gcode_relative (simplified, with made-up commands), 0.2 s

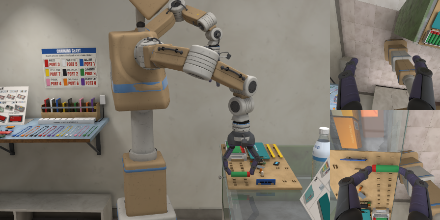R 298 -469 56, 0 0 -100, -97 24 0, 60, tips 0 -38 146, 0 38 147. L 396 217 268, 0 0 -100, 0 -100 0, 126, tips 0 75 146, 0 -74 147. Base. Camera -163 -1765 580, 15 97 -22, 99 -16 -3

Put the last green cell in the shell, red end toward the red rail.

T1 G91 G1 X8.4 Y32.1 Z11.2 A0.0 B0.0 C0.0 S44.9
